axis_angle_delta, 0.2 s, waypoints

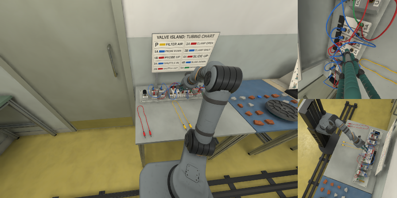R 671 -169 106, 58 0 -81, -40 -87 -29, 14. Base. Head -5 44. Camera 22 162 635, 72 -6 -69, -9 -100 0

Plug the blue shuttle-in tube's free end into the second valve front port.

position: -0.1 0.0 -0.4; rotation: 1.00 -0.09 0.00 1.0; gripper: 0.0
base: 0.0 0.0 0.0
